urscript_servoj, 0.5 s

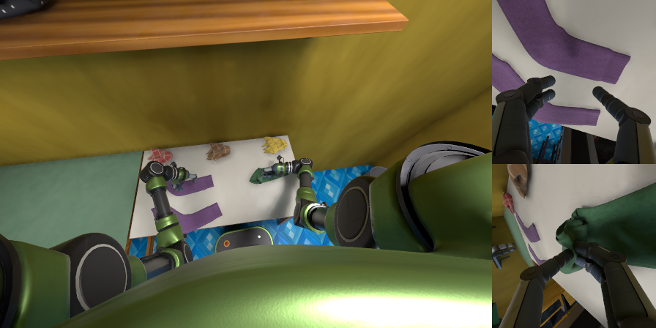R joints 28 7 58 80 -104 63, 454 -187 55, 14 72 -68, -13 -66 -74, 0, tips 0 -9 145, 12 7 146, -12 6 147. L joints 14 -3 101 40 -95 97, 452 239 112, 0 0 -100, 27 -96 0, 56, tips 0 37 145, 12 -36 146, -12 -36 146. Torso joints 740. Base. Head -11 63. Camera 95 -12 945, 45 -9 -89, -19 -98 0
servoj([0.4839, 0.1162, 1.0161, 1.4028, -1.8166, 1.1005]) # right
rq_move(255) # right
set_thumb([0.000, -0.009, 0.145]) # right
set_index([0.012, 0.007, 0.146]) # right
set_middle([-0.012, 0.006, 0.147]) # right
servoj([0.2448, -0.0523, 1.7635, 0.7049, -1.6623, 1.6857]) # left
rq_move(142) # left
set_thumb([0.000, 0.037, 0.145]) # left
set_index([0.012, -0.036, 0.146]) # left
set_middle([-0.012, -0.036, 0.146]) # left
set_torso([0.740])
set_base([0.000, 0.000, 0.0000])
set_head([-0.1917, 1.0984])

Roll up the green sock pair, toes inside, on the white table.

servoj([0.5025, 0.2253, 0.8213, 1.3526, -1.8989, 1.0040]) # right
set_thumb([0.000, 0.015, 0.131]) # right
set_index([0.012, -0.010, 0.137]) # right
set_middle([-0.012, -0.014, 0.136]) # right
servoj([0.2450, -0.0533, 1.7649, 0.7048, -1.6626, 1.6856]) # left
rq_move(141) # left
set_thumb([0.000, 0.038, 0.145]) # left
set_middle([-0.012, -0.036, 0.147]) # left
set_base([0.000, 0.000, -0.0004])
set_head([-0.1933, 1.0984])
